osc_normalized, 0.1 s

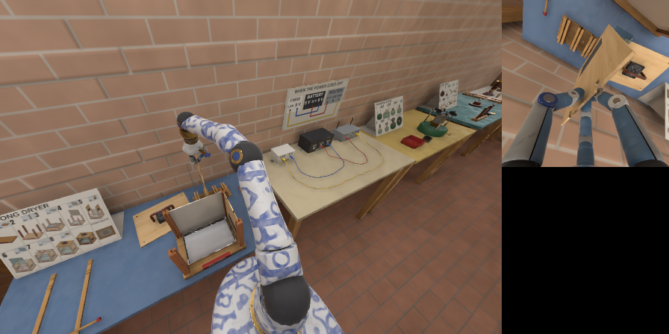R 722 54 1072, 25 1 -97, 2 100 2, 0, tips 0 -10 146, 4 4 145, -5 4 145. Base. Camera 15 112 1617, 66 -35 -67, -47 -88 0

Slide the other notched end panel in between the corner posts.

[-0.073, 0.026, 0.153, 0.000, 0.000, 0.000, 0.49, 0.000, 0.000, 0.000, 0.000, 0.000, 0.000, 0.000, 0.000, 0.000, 0.000, 0.000, 0.000]
